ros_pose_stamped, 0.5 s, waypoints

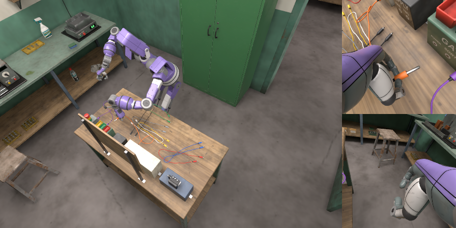R 421 -351 943, 10 22 -97, 91 -42 0, 13, tips 17 27 106, 17 67 108, 7 44 75, -10 40 66. L 547 123 892, 11 -39 -91, 10 -91 40, 0, tips 17 -37 105, 18 -58 107, 6 -45 63, -10 -42 56. Base. Camera 797 1336 2427, -33 -49 -81, -76 64 -8
right_pose: {position: {x: 0.4212, y: -0.3510, z: 0.9427}, orientation: {x: -0.836, y: -0.534, z: -0.104, w: 0.065}}
right_gripper: {position: 0.0131}
right_thumb: {thumb_x: 0.0171, thumb_y: 0.0273, thumb_z: 0.1062}
right_index: {index_x: 0.0173, index_y: 0.0669, index_z: 0.1080}
right_middle: {middle_x: 0.0066, middle_y: 0.0438, middle_z: 0.0745}
right_ring: {ring_x: -0.0100, ring_y: 0.0402, ring_z: 0.0661}
left_pose: {position: {x: 0.5466, y: 0.1230, z: 0.8919}, orientation: {x: 0.977, y: 0.060, z: 0.042, w: 0.203}}
left_gripper: {position: 0.0000}
left_thumb: {thumb_x: 0.0175, thumb_y: -0.0366, thumb_z: 0.1052}
left_index: {index_x: 0.0185, index_y: -0.0583, index_z: 0.1072}
left_middle: {middle_x: 0.0063, middle_y: -0.0447, middle_z: 0.0630}
left_ring: {ring_x: -0.0099, ring_y: -0.0425, ring_z: 0.0564}
base: {forward: 0.0000, left: 0.0000, turn_left: 0.000}

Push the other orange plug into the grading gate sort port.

right_pose: {position: {x: 0.4212, y: -0.3508, z: 0.9428}, orientation: {x: -0.836, y: -0.534, z: -0.105, w: 0.066}}
right_gripper: {position: 0.0133}
right_thumb: {thumb_x: 0.0172, thumb_y: 0.0273, thumb_z: 0.1062}
right_index: {index_x: 0.0170, index_y: 0.0667, index_z: 0.1076}
right_middle: {middle_x: 0.0066, middle_y: 0.0439, middle_z: 0.0746}
right_ring: {ring_x: -0.0100, ring_y: 0.0402, ring_z: 0.0662}
left_pose: {position: {x: 0.5763, y: 0.1077, z: 0.8643}, orientation: {x: 0.967, y: 0.127, z: 0.060, w: 0.212}}
left_thumb: {thumb_x: 0.0199, thumb_y: -0.0543, thumb_z: 0.0942}
left_index: {index_x: 0.0224, index_y: -0.0402, index_z: 0.0951}
left_middle: {middle_x: 0.0063, middle_y: -0.0447, middle_z: 0.0629}
left_ring: {ring_x: -0.0098, ring_y: -0.0421, ring_z: 0.0566}
base: {forward: -0.0001, left: 0.0002, turn_left: 0.000}
